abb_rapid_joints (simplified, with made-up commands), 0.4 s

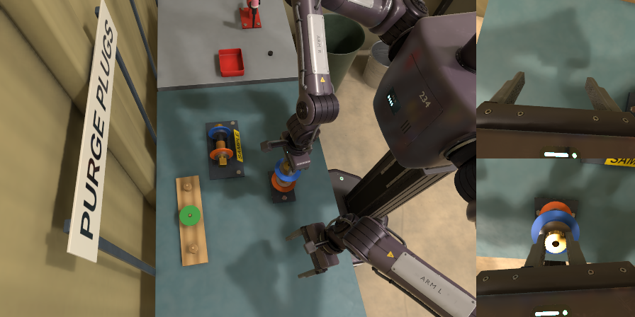R joints 115 9 -117 111 -60 15 4, 383 5 971, 0 0 -100, 11 -99 0, 29. L joints 89 75 -114 134 -53 -43 -38, 414 261 914, 50 5 -87, 10 -100 0, 95. Torso joints 766. Base. Camera 615 379 1819, -9 -44 -89, -99 16 1
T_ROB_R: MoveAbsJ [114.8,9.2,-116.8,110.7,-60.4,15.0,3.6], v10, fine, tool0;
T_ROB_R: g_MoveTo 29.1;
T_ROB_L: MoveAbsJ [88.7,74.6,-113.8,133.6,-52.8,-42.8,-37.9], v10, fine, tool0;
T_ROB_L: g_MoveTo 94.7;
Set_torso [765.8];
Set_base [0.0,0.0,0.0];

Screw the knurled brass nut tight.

T_ROB_R: MoveAbsJ [108.8,11.2,-111.1,109.5,-67.8,11.4,51.5], v60, fine, tool0;
T_ROB_R: g_MoveTo 0.0;
T_ROB_L: MoveAbsJ [88.6,74.6,-113.9,133.5,-52.6,-42.9,-38.1], v10, fine, tool0;
Set_base [-0.1,0.1,0.0];
